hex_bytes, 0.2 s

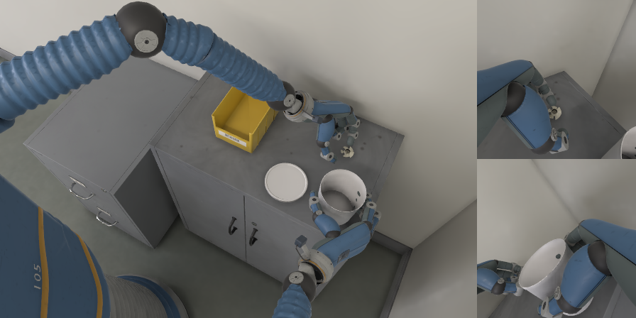R 267 1038 451, 1 34 94, 100 0 -1, 110, tips 29 3 198, 37 139 200, 7 139 199, -22 137 194. L 300 1059 629, 32 85 -41, -72 -6 -69, 38, tips 28 -30 193, 28 -118 191, 11 -70 119, -18 -65 106. Camera 1118, -2 87 49, 100 3 0

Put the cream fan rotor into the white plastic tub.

80080080080080080060C80080080080080080080080080080080080076075780E8B67C774AC6E7F780480980680D7DB800800800800800800
